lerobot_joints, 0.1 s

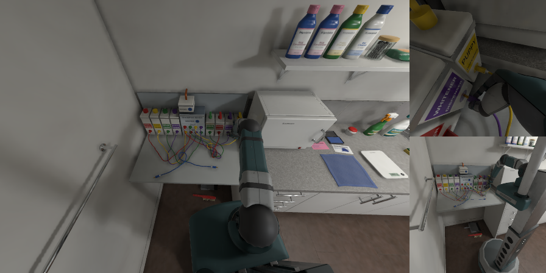R joints 17 78 66 8 102, 749 -176 902, 64 42 -64, -9 -79 -61, 2, tips 16 35 124, 16 59 125, 6 46 62. Torso joints 842. Base. Head -10 49. Camera 17 160 1790, 64 -11 -76, -17 -99 0
{"j1.pos": 16.7, "j2.pos": 77.7, "j3.pos": 66.0, "j4.pos": 7.7, "j5.pos": 101.8, "grip.pos": 2, "thumb_x.pos": 15.6, "thumb_y.pos": 35.4, "thumb_z.pos": 124.0, "index_x.pos": 15.8, "index_y.pos": 59.4, "index_z.pos": 125.3, "middle_x.pos": 6.1, "middle_y.pos": 45.6, "middle_z.pos": 62.5, "t1.pos": 841.9, "forward.pos": 0.0, "left.pos": 0.0, "turn_left.pos": 0.0, "pan.pos": -9.7, "tilt.pos": 49.3}

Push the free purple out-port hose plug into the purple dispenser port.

{"j1.pos": 16.8, "j2.pos": 77.2, "j3.pos": 67.3, "j4.pos": 6.9, "j5.pos": 101.8, "grip.pos": 0, "thumb_x.pos": 18.0, "thumb_y.pos": 52.4, "thumb_z.pos": 118.0, "index_x.pos": 18.7, "index_y.pos": 40.9, "index_z.pos": 118.3, "middle_x.pos": 5.9, "middle_y.pos": 45.6, "middle_z.pos": 61.8, "t1.pos": 841.9, "forward.pos": -0.2, "left.pos": 0.0, "turn_left.pos": 0.0, "pan.pos": -9.7, "tilt.pos": 49.3}
